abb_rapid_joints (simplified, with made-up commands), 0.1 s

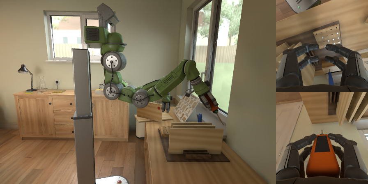R joints 25 -3 68 69 46 -123 -51, 582 -420 1115, 54 -19 -82, 34 94 0, 28, tips 18 -21 144, 18 23 145, -18 27 146, -18 -24 145. L joints -23 6 45 63 59 -146 -41, 517 8 940, 3 -2 -100, 55 84 0, 15, tips 18 16 130, 18 -15 131, -18 -15 130, -18 15 130. Torso joints 759. Base. Camera -29 -1131 1362, 25 95 -20, 97 -26 1
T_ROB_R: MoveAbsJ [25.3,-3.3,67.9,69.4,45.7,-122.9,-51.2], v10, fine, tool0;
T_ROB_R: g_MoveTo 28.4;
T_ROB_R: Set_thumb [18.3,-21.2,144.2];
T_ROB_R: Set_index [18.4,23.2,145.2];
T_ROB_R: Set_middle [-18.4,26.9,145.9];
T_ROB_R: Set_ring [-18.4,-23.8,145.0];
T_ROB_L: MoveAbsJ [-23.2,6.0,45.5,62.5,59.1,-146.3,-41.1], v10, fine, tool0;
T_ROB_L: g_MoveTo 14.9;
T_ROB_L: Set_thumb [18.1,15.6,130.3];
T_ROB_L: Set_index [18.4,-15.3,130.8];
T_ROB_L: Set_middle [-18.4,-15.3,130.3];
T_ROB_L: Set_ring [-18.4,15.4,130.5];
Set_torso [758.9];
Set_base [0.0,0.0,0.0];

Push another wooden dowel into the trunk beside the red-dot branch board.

T_ROB_R: MoveAbsJ [25.3,-3.2,67.9,69.3,45.7,-122.9,-51.2], v20, fine, tool0;
T_ROB_R: g_MoveTo 13.7;
T_ROB_R: Set_thumb [17.7,13.6,125.2];
T_ROB_R: Set_index [22.4,-25.8,113.2];
T_ROB_R: Set_middle [-14.4,-25.1,114.9];
T_ROB_R: Set_ring [-14.4,25.2,114.0];
T_ROB_L: MoveAbsJ [-22.8,6.3,39.6,66.1,56.2,-142.3,-53.5], v300, fine, tool0;
T_ROB_L: g_MoveTo 15.0;
T_ROB_L: Set_thumb [18.1,15.0,130.3];
T_ROB_L: Set_index [18.4,-15.4,130.9];
T_ROB_L: Set_ring [-18.4,15.4,130.4];
Set_base [-0.2,0.1,0.0];
